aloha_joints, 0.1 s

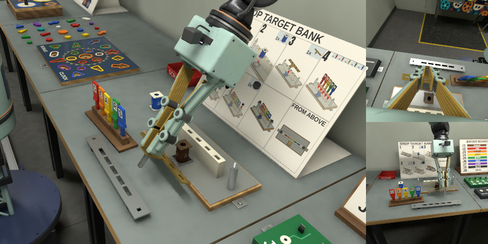R joints 55 50 87 -31 68 -38, 339 -726 104, -58 0 -82, -1 100 0, 12. Torso joints 143. Base. Camera 81 -1218 506, 45 71 -54, 86 -51 6
[0.964, 0.875, 1.513, -0.538, 1.188, -0.660, 0.07, 0.143, 0.000, 0.000, 0.000]

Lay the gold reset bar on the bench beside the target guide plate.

[0.962, 0.874, 1.522, -0.547, 1.176, -0.654, 0.00, 0.143, 0.000, 0.000, 0.000]
